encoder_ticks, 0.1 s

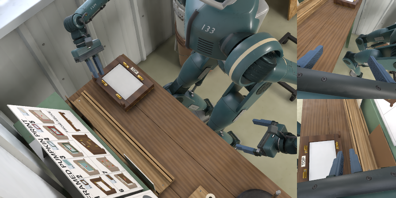R joints 51 49 -45 99 -78 76 -73, 472 -148 147, 2 71 -71, 93 23 27, 16. L joints -52 12 69 130 -67 105 -87, 124 343 106, 38 -74 -56, -91 -41 -7, 110. Torso joints 329. Base. Camera 574 649 1307, -16 -45 -88, -87 49 -9
2625,2611,1534,3179,1158,2915,1221,16,1451,2185,2832,3525,1283,3246,1054,110,329,0,0,2048

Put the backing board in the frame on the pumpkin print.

2726,2507,1500,2993,1164,3013,1212,16,1451,2185,2832,3525,1283,3246,1054,110,329,0,0,2048
